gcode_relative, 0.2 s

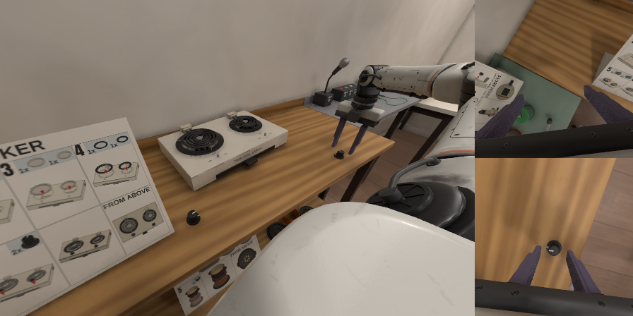R 200 -765 47, 0 0 -100, -99 14 0, 55. L 407 423 315, 34 17 -93, 35 -94 -4, 128. Base. Head -48 37. Camera 128 -65 427, 53 -59 -61, -74 -67 0

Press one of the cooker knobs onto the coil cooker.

T1 G91 G1 X0.2 Y-0.2 Z-16.1 A0.0 B0.0 C0.3 S54.6
